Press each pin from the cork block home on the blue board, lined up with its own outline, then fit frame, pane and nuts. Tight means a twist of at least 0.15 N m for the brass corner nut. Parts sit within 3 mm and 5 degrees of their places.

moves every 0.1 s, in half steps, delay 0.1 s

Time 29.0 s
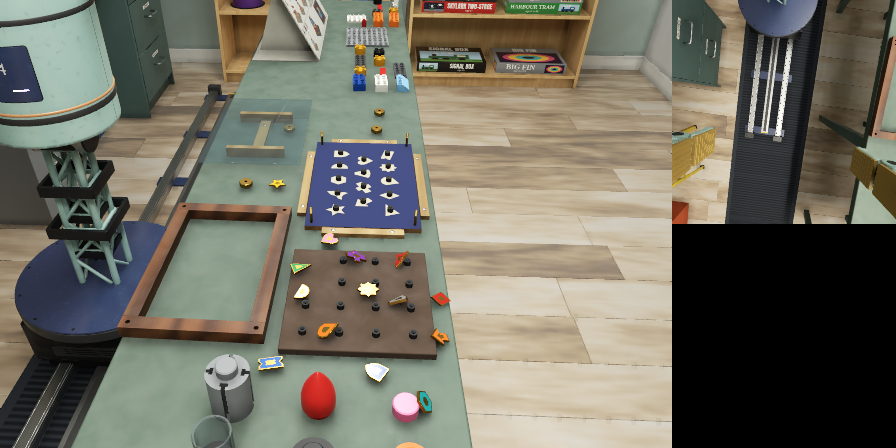C537 R359577391500600500600500494176e349394456

hold
B500500502
B501500508
B503500517
B504500526
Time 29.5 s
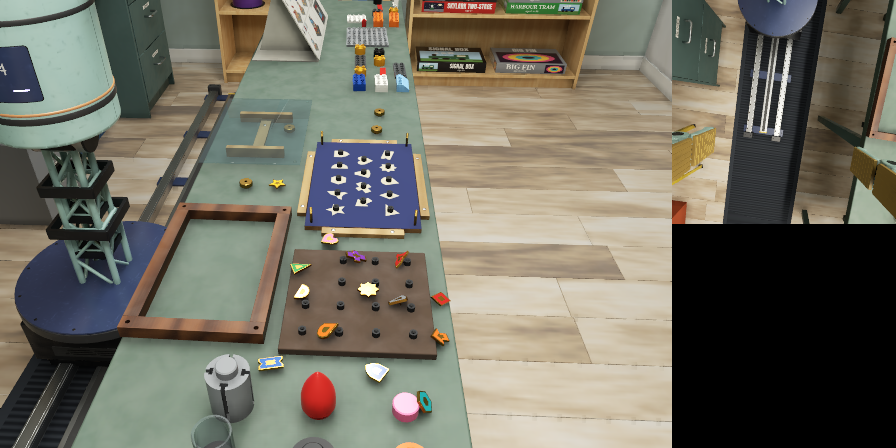C537 R363577391500600500600500497176e352394456

B505500534
B506500541
B508499549
B509499555
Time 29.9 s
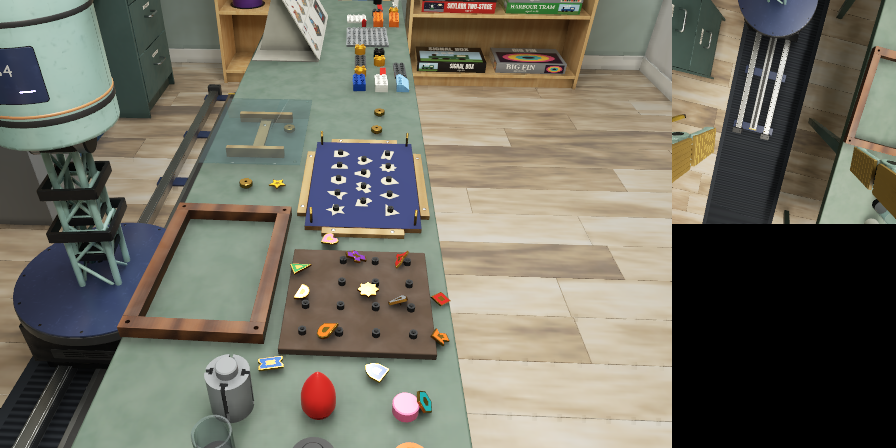C537 R383577393500600500600500509176e364394456

B510499561
B511498567
B512497571
B512496575
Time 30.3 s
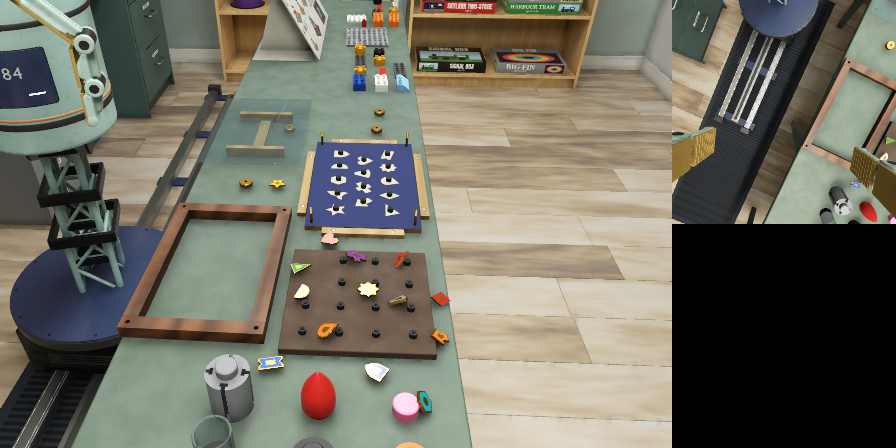C537 R415577401499600500596501529176e384394459

B513495578
B513494580
B513494581
B513493582
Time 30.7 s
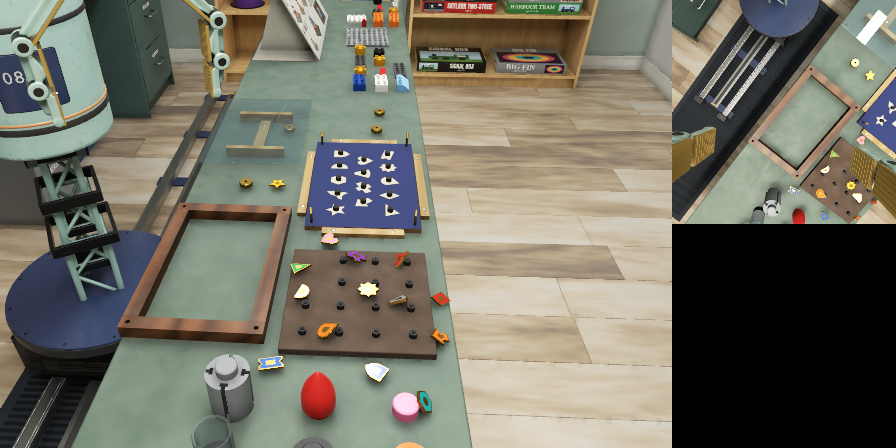C537 R449577418499600500586501551176e405394467

B512492581
B511491580
B510491577
B510491574
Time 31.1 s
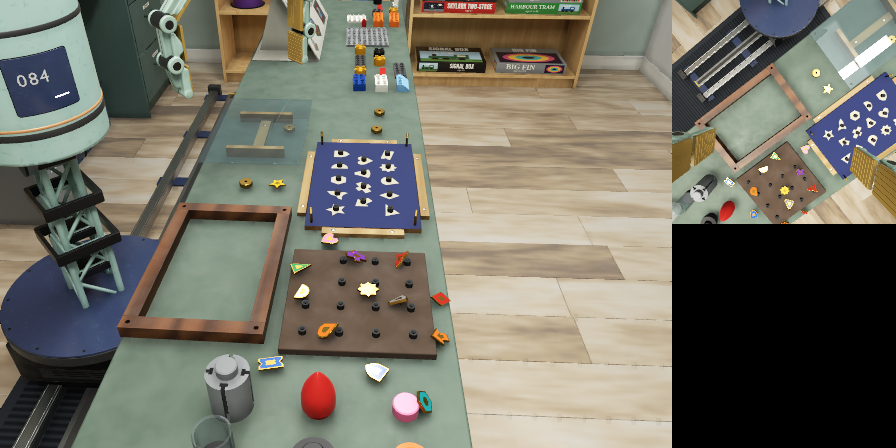C537 R476577444499600499571501570176e422394481

B508491570
B507491566
B506492560
B505493554
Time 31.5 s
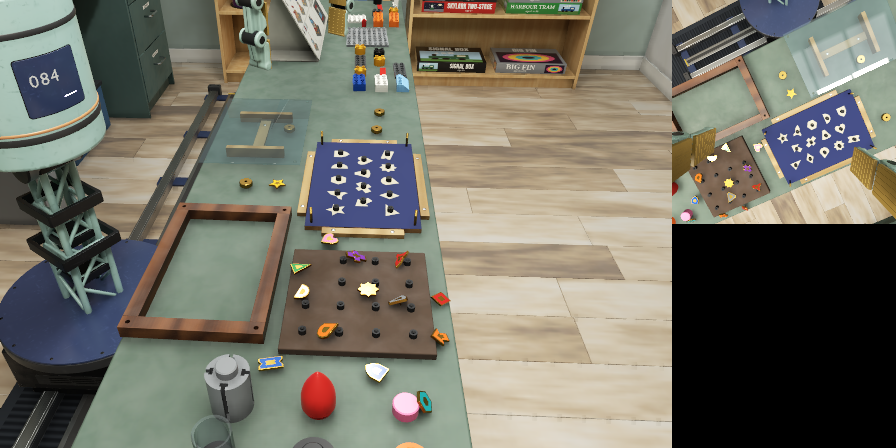C537 R492577469499600499555501583176e432394495

B504494547
B503494539
B502495531
B501497524
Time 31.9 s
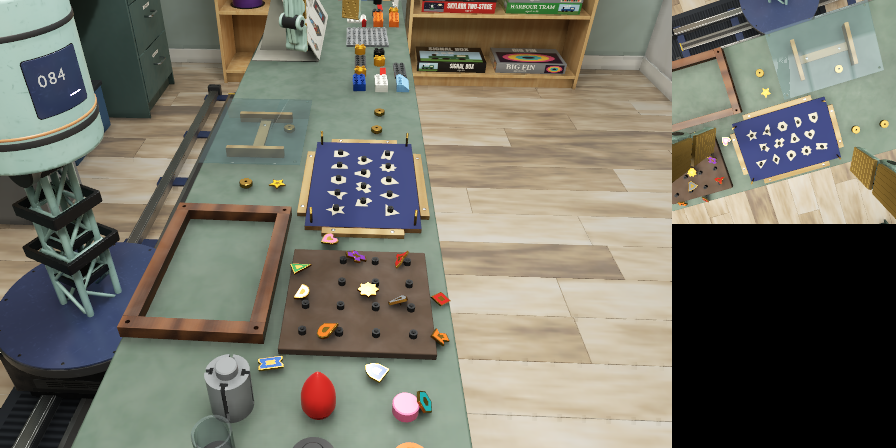C537 R499577486499600499545501589176e436394504

B501498516
hold
hold
hold
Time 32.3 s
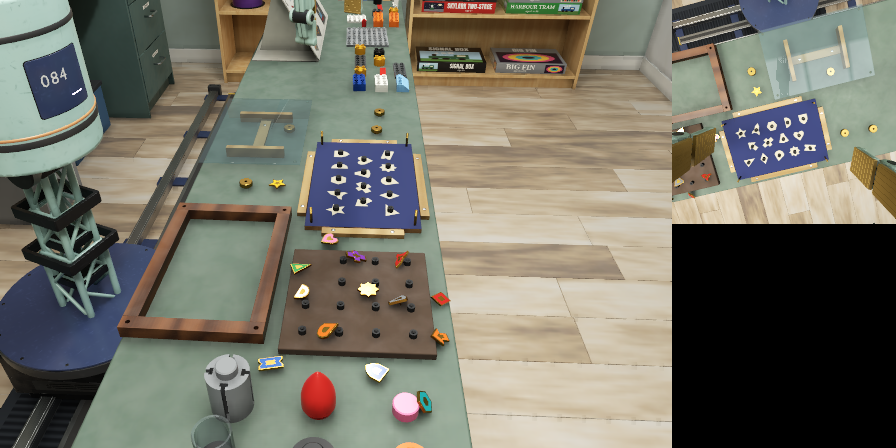C537 R500577490500600500542500591176e436394506

hold
R500490500
R500480500
R500478500
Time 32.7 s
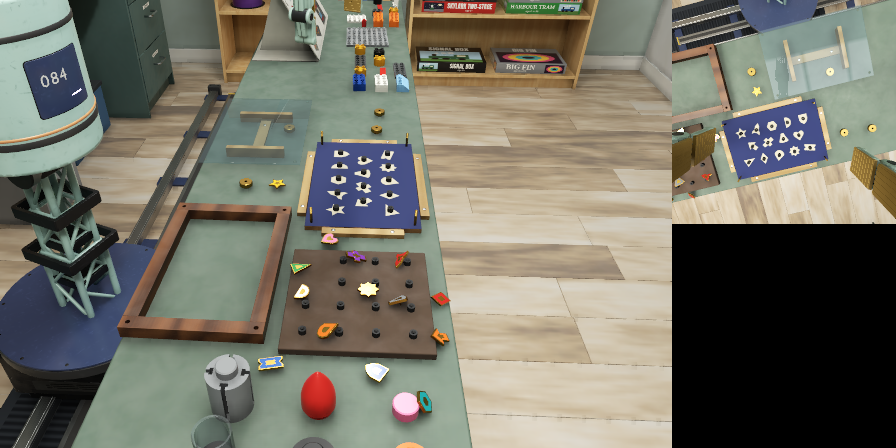C537 R500575490500600500542500591176e435393506

R500482500
hold
R500496500
hold
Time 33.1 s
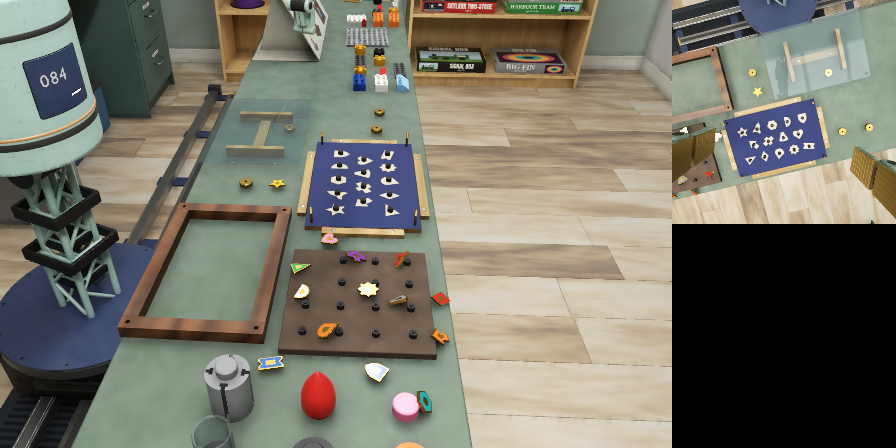C537 R500572490500600500542500591176e433392507

hold
hold
R500506500
R500516500e502516501
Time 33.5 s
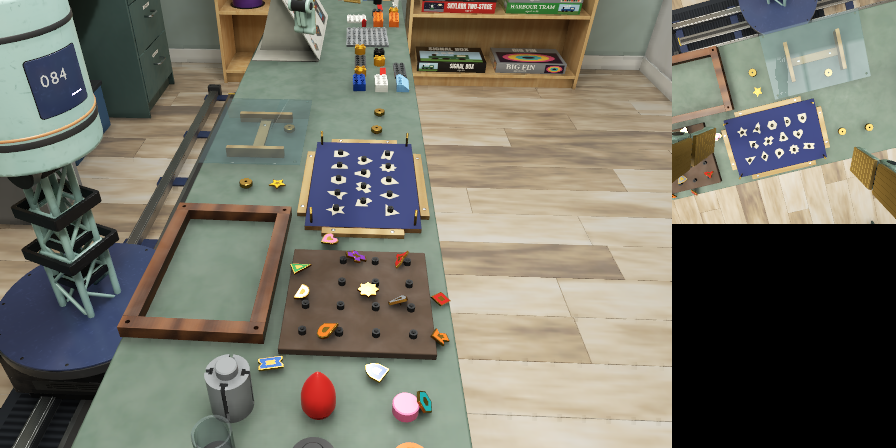C537 R500573491500600500542500591176e433392506

R500526500e499528502
R500536500e497536501
R500542500e502542501
R500552500e507546499
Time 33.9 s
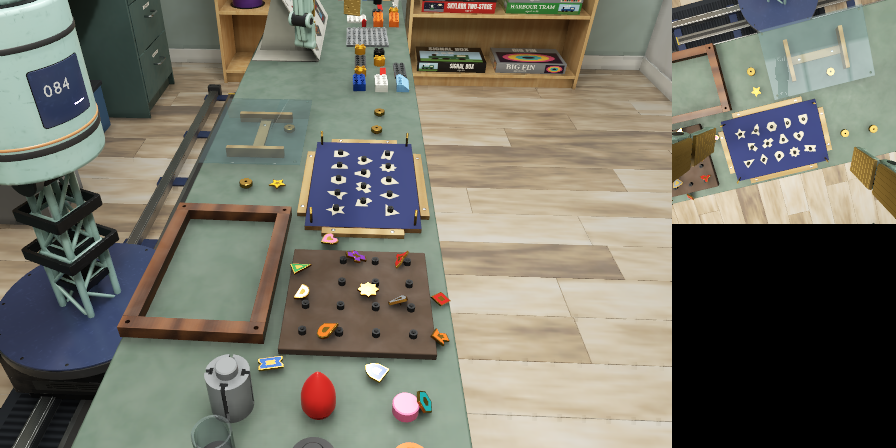C537 R500580491500600500542500591176e434399506

R500546500e504544500
R500542500e502542501
R500540500e500540500
R502540501e499540502
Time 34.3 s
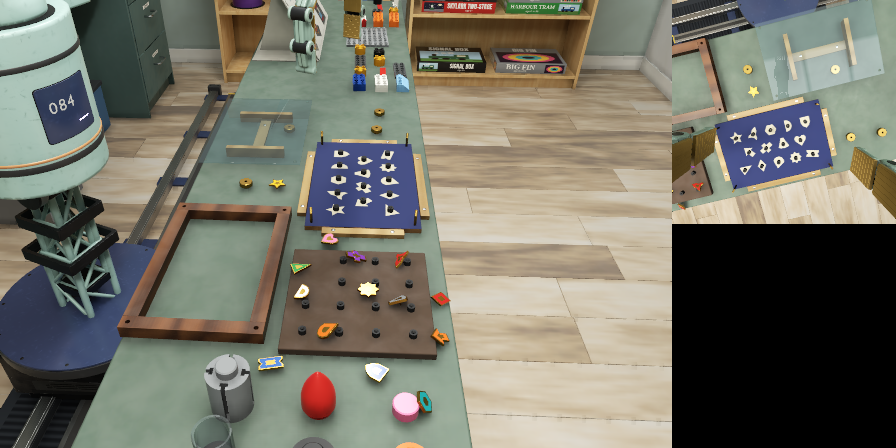C537 R500591491500600500542500591176e434409506

R500538500e499540502
R500536500e497538501
R501540498e500540500
R500540500e500540500
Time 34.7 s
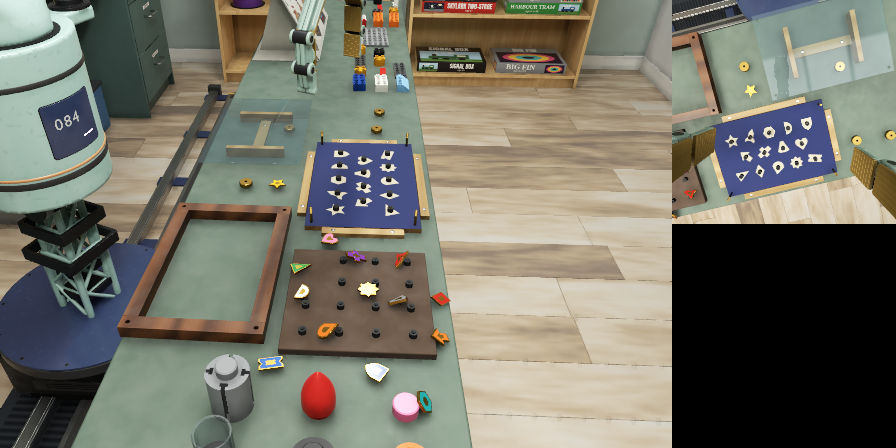C537 R500599490500600500542500591176e434418506

R500540500e499540502
R500540500e499540502
R500542500e500542500
R500540500e499542502
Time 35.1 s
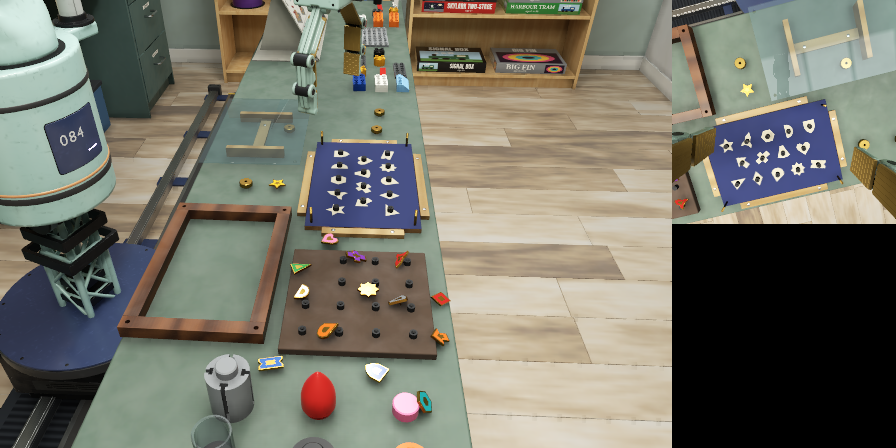C537 R500608490500600500542500591176e434427506

R500540500e499542502
R500542500e500542500
R500544500e502542501
R500540500e499540502
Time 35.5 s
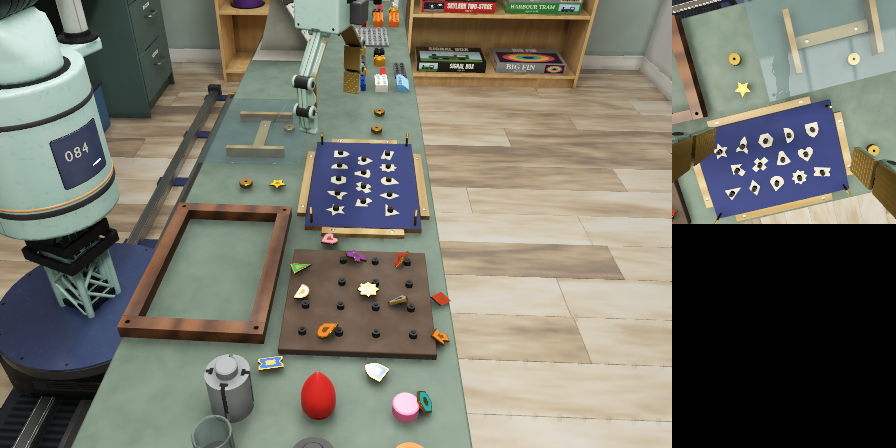C537 R500618491500600500542500591176e434436506

R500538500e497540501
R500532500e495538502
R500524500e492530503
R500514500e495518502
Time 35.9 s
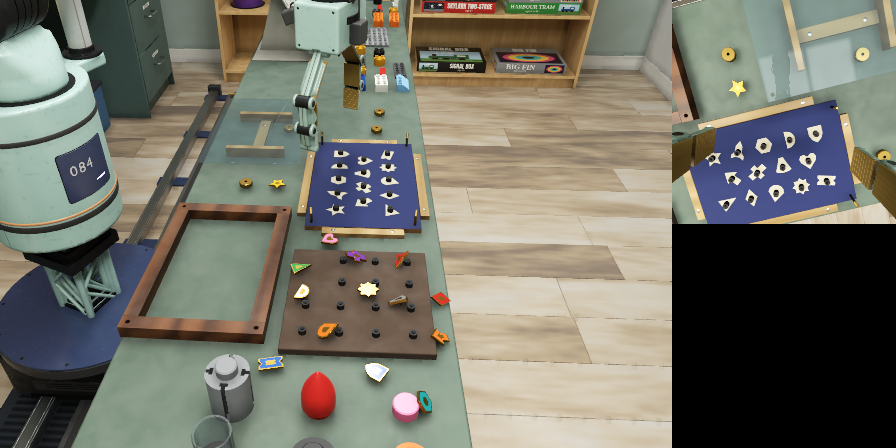C537 R500625491500600500542500591176e433444506

hold
hold
R484502491500486500460
R467504485500470500460
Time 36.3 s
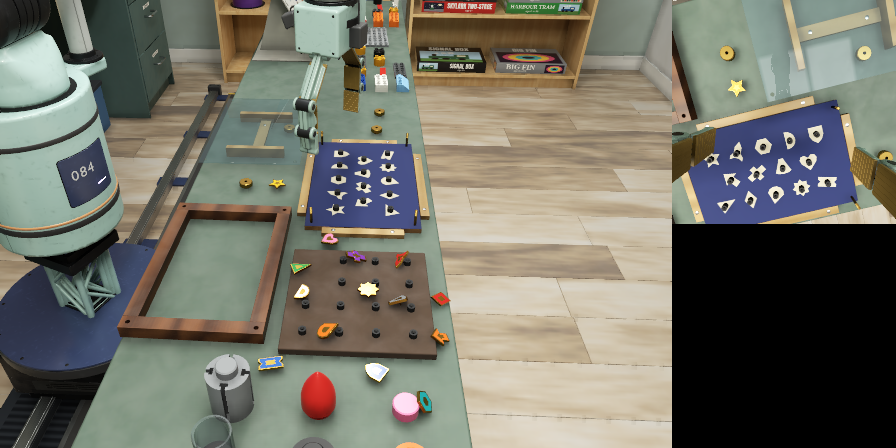C537 R499625490500600500538500592176e432444506

R455502478500456500460
R453504477500446500500
R451502476499440502460
R453502477497438501460
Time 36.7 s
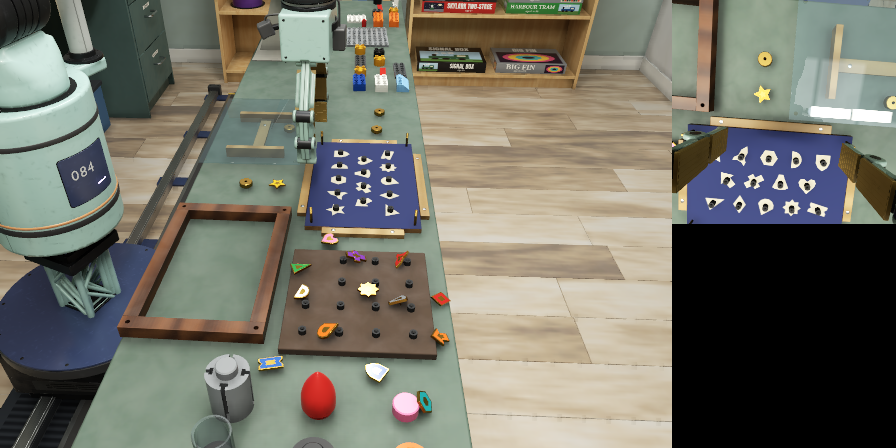C537 R489626485501600500499500600137e427441503

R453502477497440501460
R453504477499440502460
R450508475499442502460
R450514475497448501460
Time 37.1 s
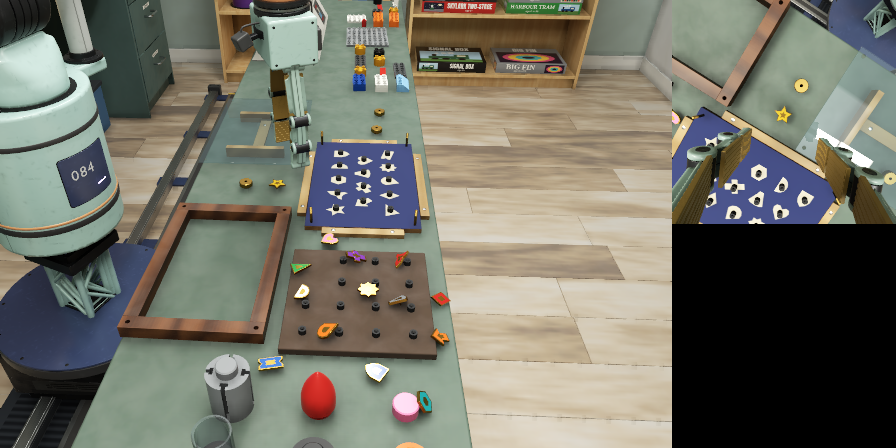C537 R478627480501600500455500589080e423439499

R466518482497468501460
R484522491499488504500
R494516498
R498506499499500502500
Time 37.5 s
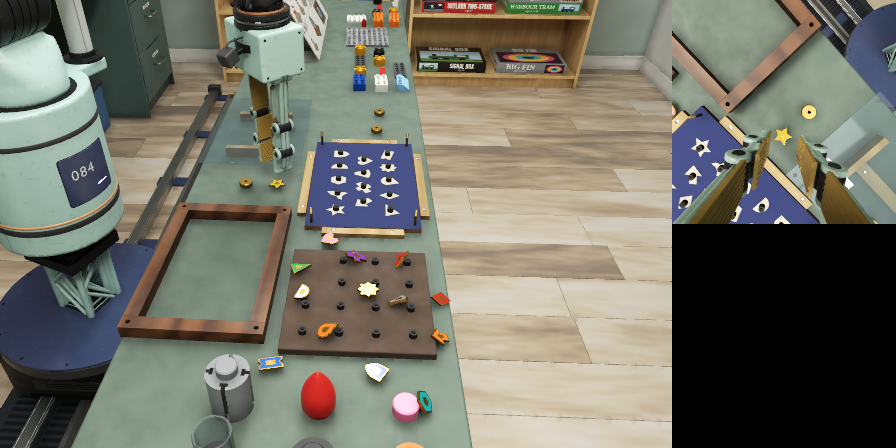C537 R473631477501600500442500581040e423440496

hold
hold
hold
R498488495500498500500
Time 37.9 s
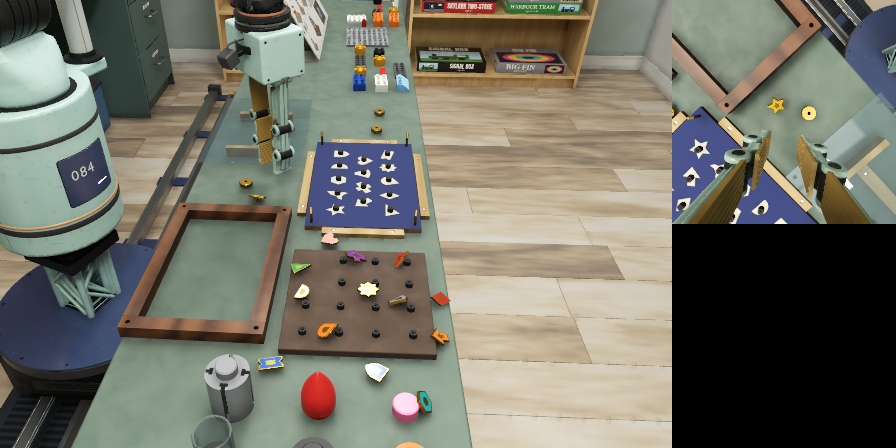C537 R473631477500600500442501581040e424440496

R492480488500492500500
R485482479501472503500
R484496474501452503497
R483510472503446503500
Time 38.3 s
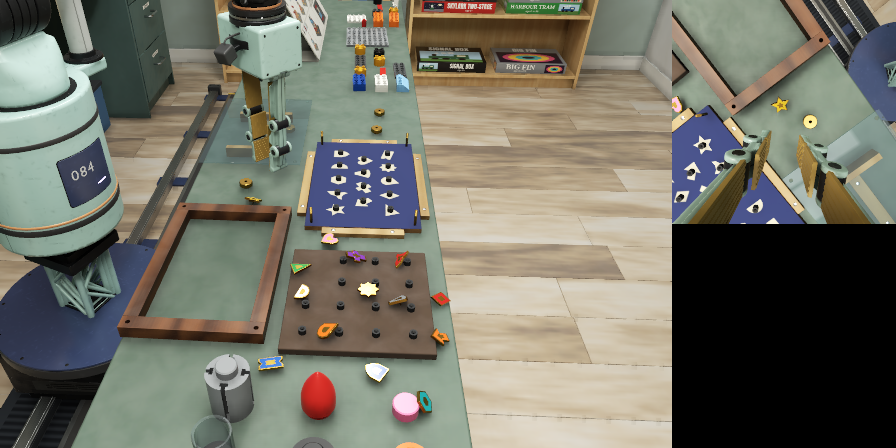C537 R471628473500600500426500567040e420439495

R484518476502450505500
R492524484501468503500
R496522494
R498514499
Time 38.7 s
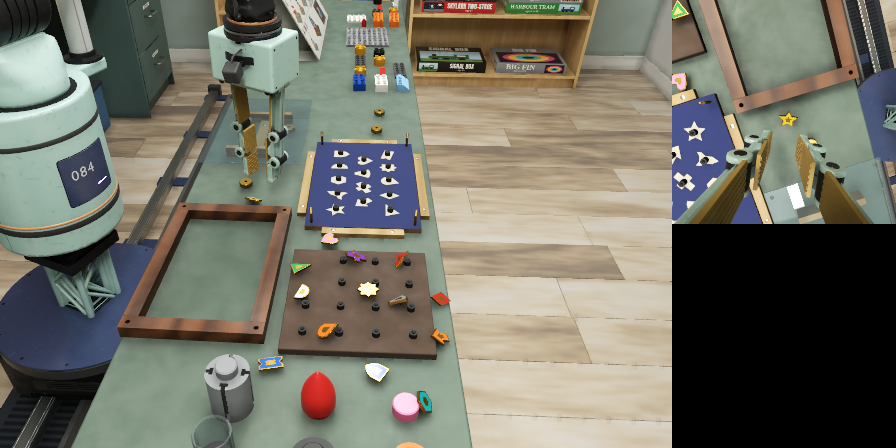C537 R468632469498600502412497547037e423442490

R499506502497500501500
R500500500
hold
hold
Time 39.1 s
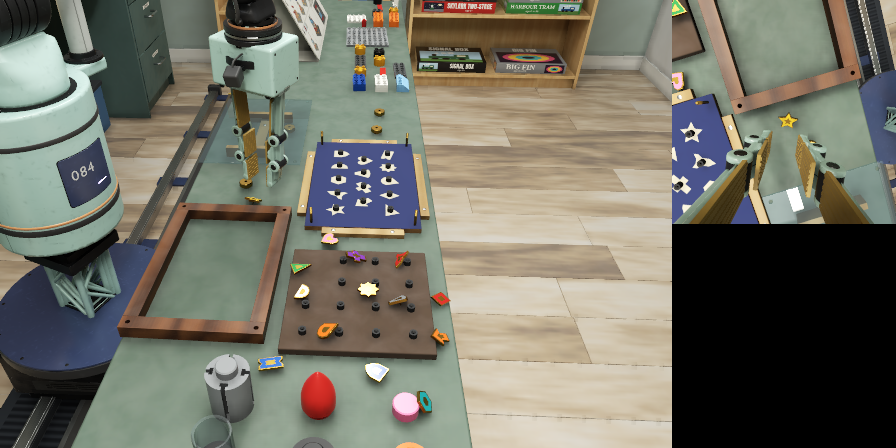C537 R468633469497600501412497547037e424442490

hold
R498484499
R496472494
R483478478499494497500
R475496466498488495505
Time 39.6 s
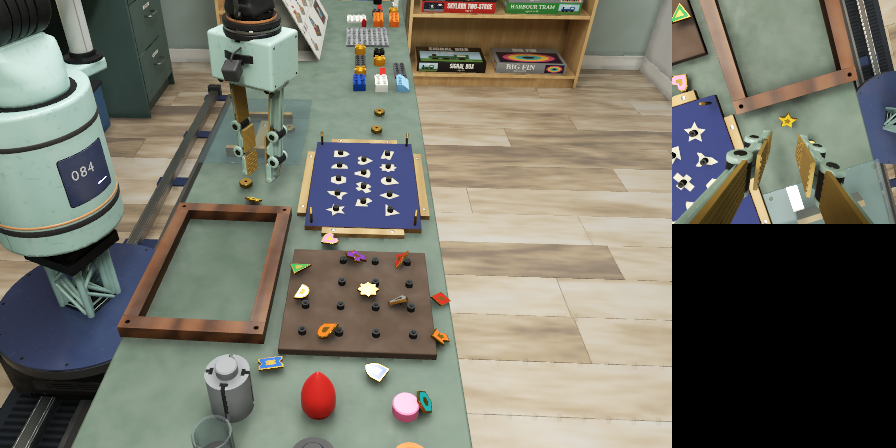C537 R468629468498600500412498547037e419439491

R478510474500490496500
R492520488
R499518497
hold
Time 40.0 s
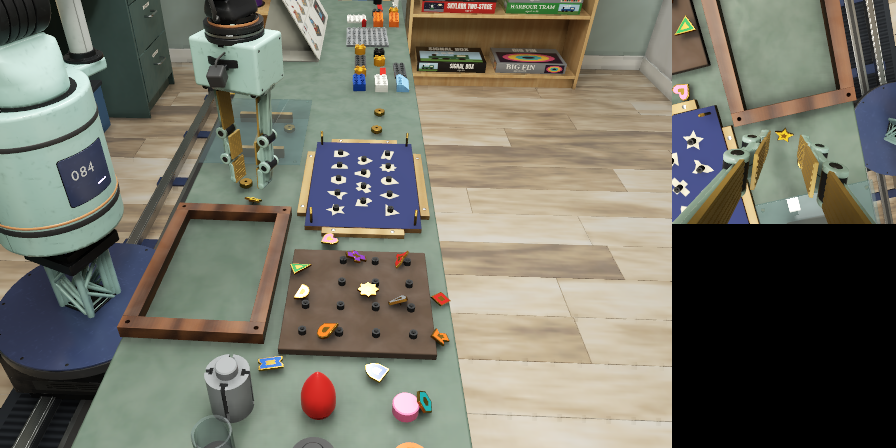C537 R464632463500600501409500542042e419440487

hold
hold
hold
hold
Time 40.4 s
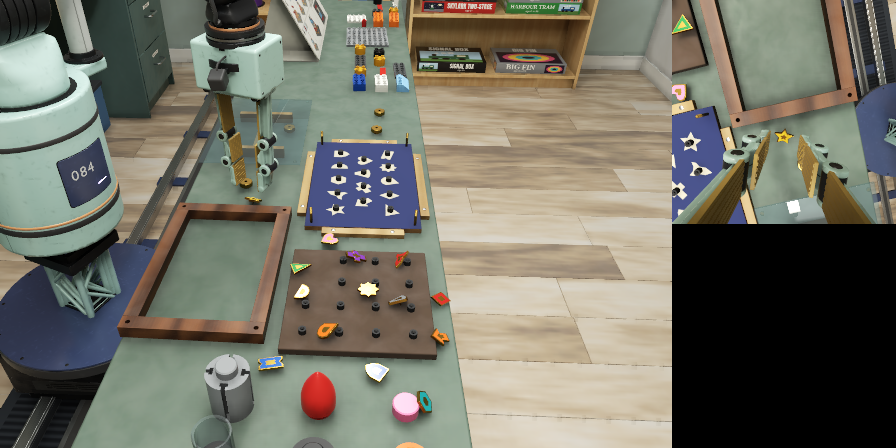C537 R464632464500600500409500542042e419440487

R502514501
R503528503500502500500
R503536503
R501532503
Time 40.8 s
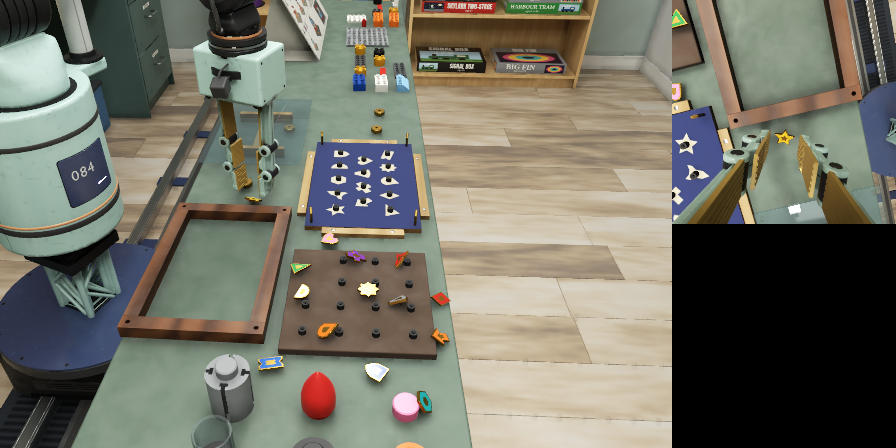C537 R465637464500600500409500543042e424443485

R500526500
R500518500
R500508500
R499502502
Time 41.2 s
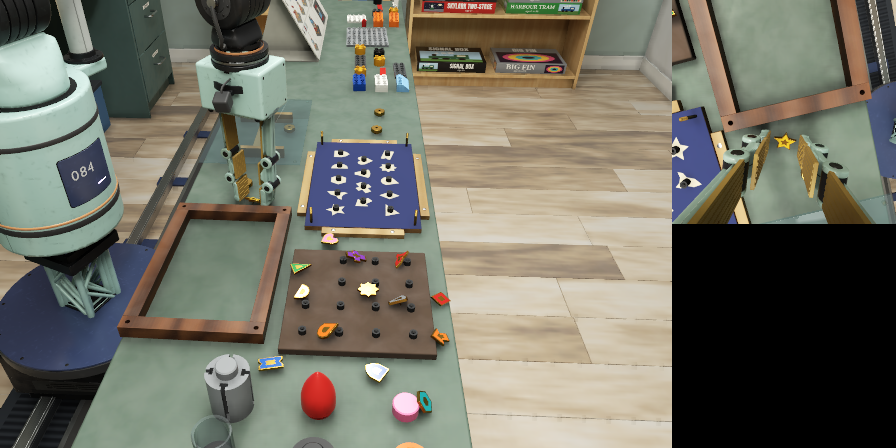C537 R465641464500600500410500543042e427446484

hold
hold
R500500500500500500486
hold
hold
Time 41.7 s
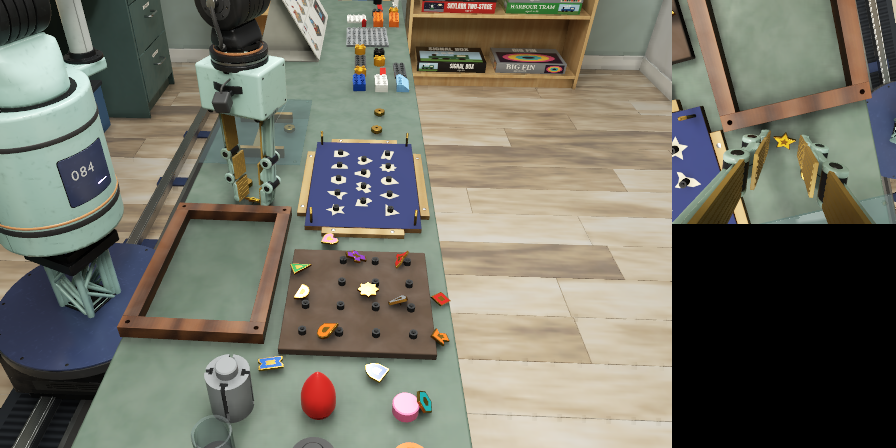C537 R465641464500600500410500543040e427446484

hold
hold
R500492500
R500484500500500500495
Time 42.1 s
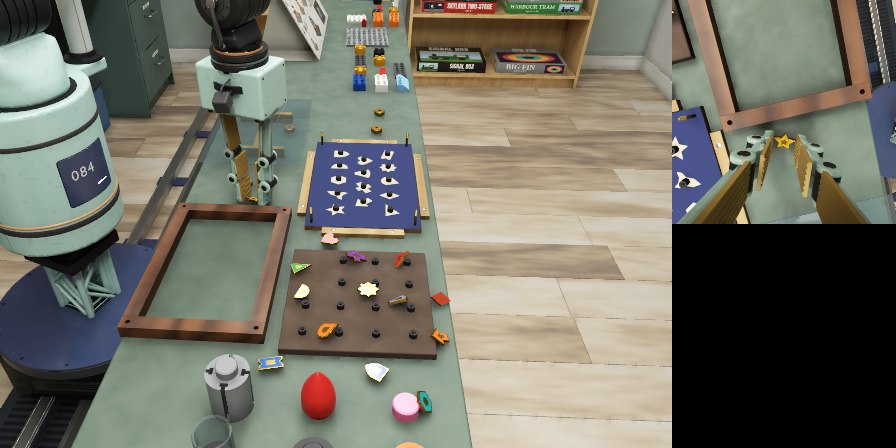C537 R465640464500600500410500543031e426446484

R500472500
R500468500
R500470500
R500478500
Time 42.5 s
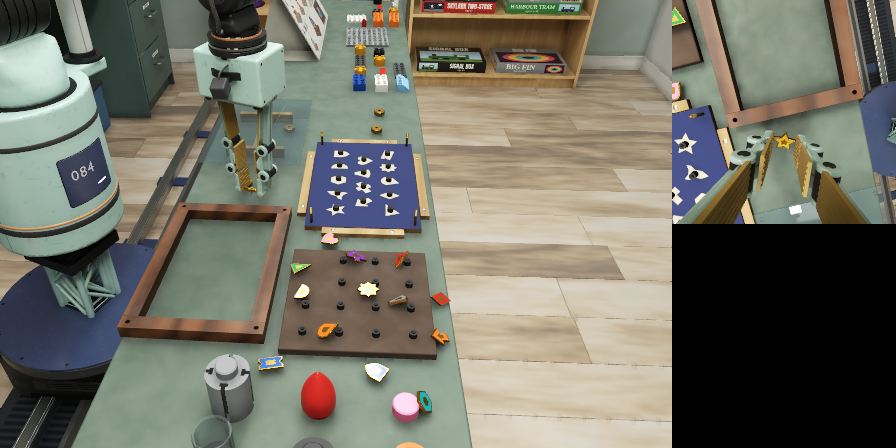C537 R465634464500600500410500543030e421442487

R500488500
hold
hold
hold
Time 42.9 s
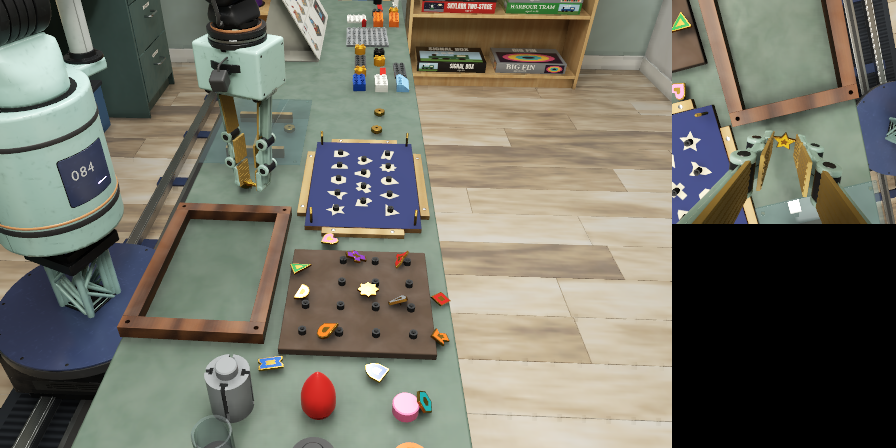C537 R465632464500600500410500543030e420441487

R493484497
R483470493500504500500
R472472489500528500500
R465488486500552500500
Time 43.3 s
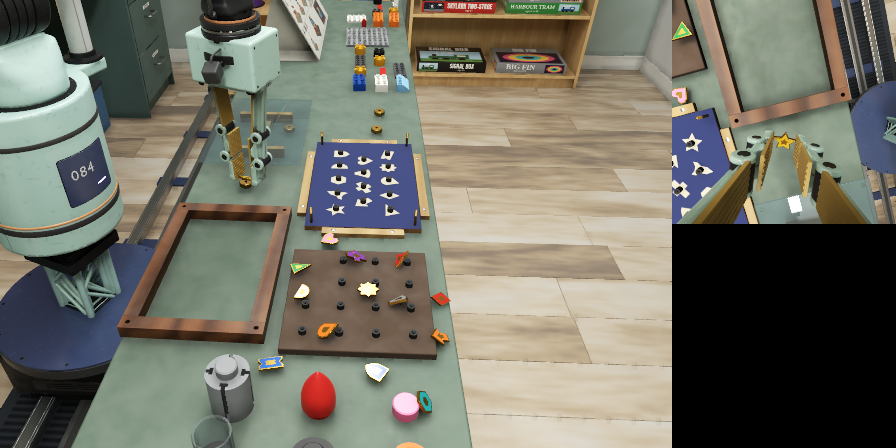C537 R461628463501600500414501551030e415437488

R465496486499562502500
R468496487499564502500
R470500490499564502500
R470500490499564502500
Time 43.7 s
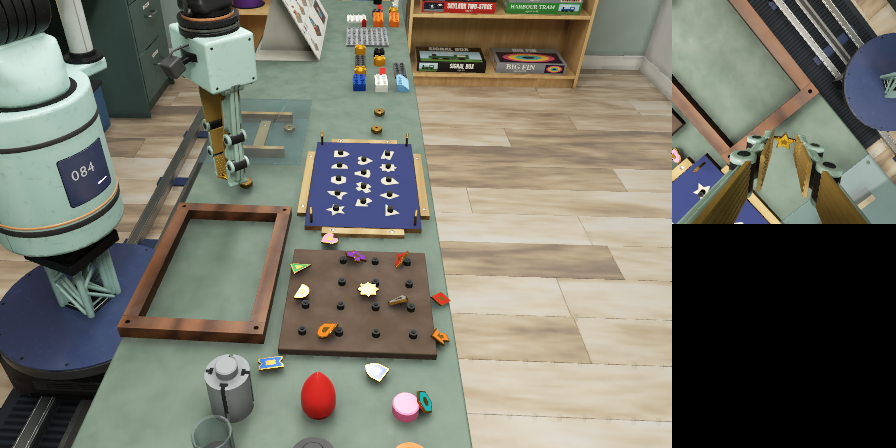C537 R454627460501600500448500585030e410436486

R472500489499566502500
R474500490499566502500
R474500490500566500500
R474500490500564500500
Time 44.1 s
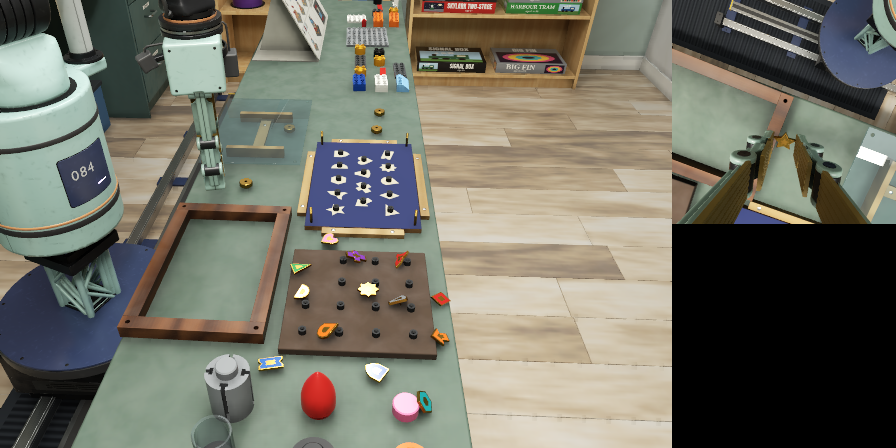C537 R448627458501600500496500600030e407435485

R472500489499564502500
R470502490499564502500
R466502488499564502500
R465504486500562500500
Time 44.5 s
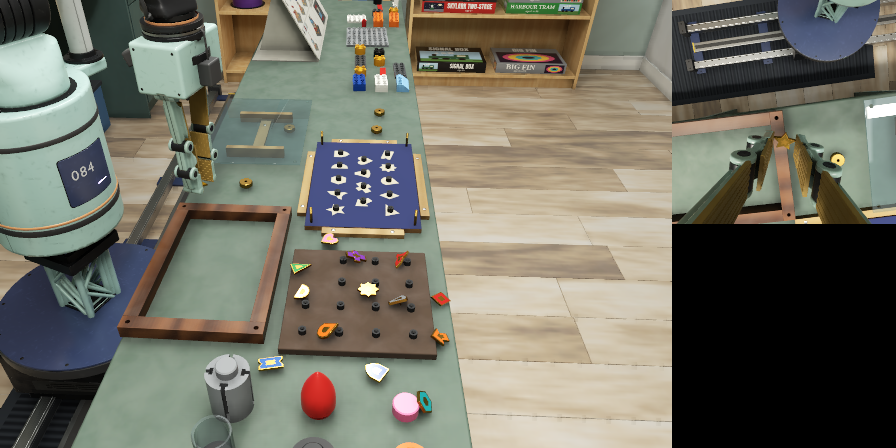C537 R441628455500600500544500590030e404434482

R470510488500542500500
R478516491499520502500
R489512496499508502500
R498502499499502502500
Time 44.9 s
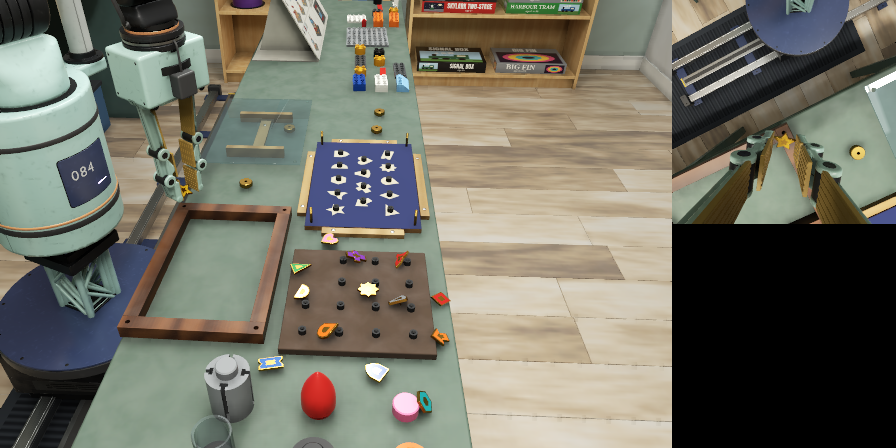C537 R436630453500600500562500578030e403435479

hold
hold
R501512498
R501522498
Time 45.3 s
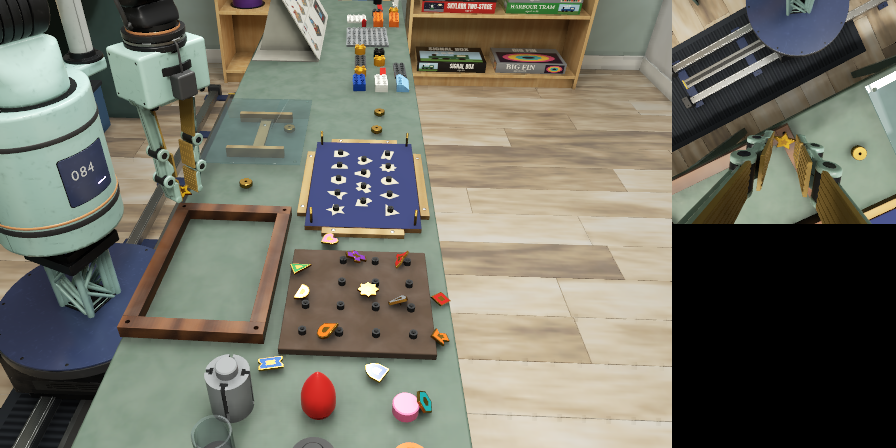C537 R436631453500600500562500578030e404435479

R501524498
R500518500
R501516498
R501512498
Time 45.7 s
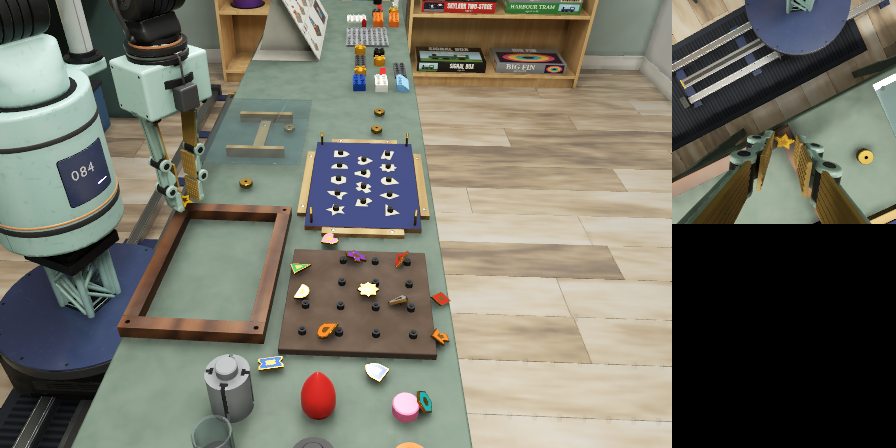C537 R437635453500600500562500578030e408438476

hold
R499500502500500500513
hold
hold
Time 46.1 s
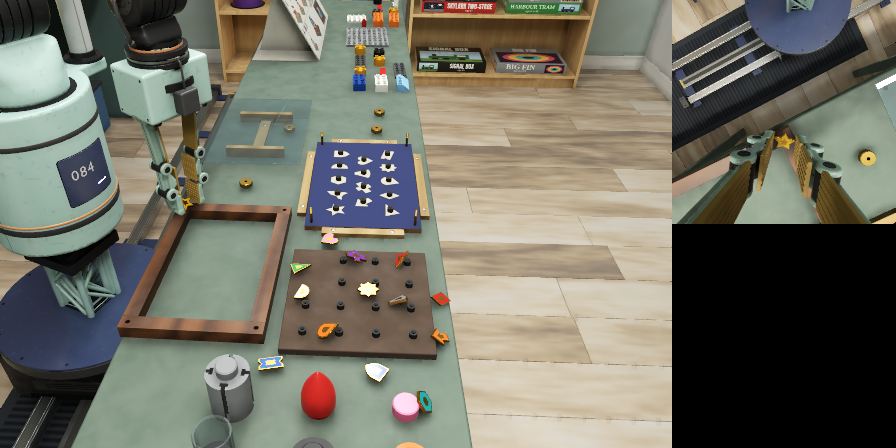C537 R437636453500600500562500578031e409439475

hold
hold
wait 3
R500496500
R500490500
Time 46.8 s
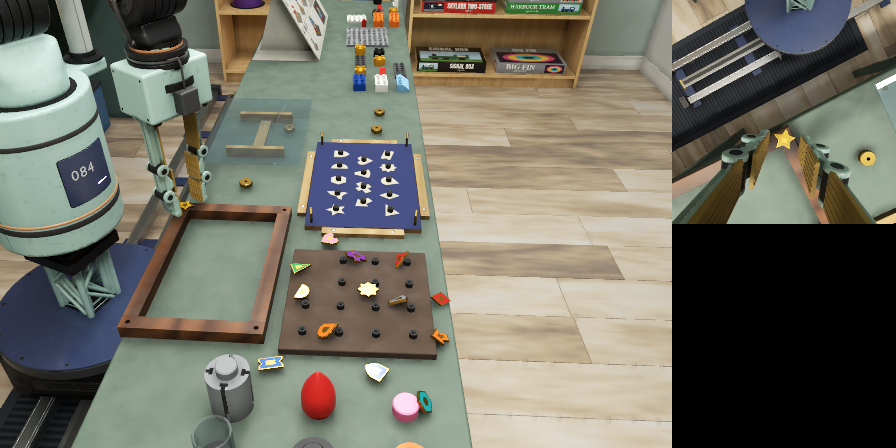C537 R436636453500600500562500578044e408439475

R500478500
R500470500500498500500
R497470501500488500500
R497476503500476500496
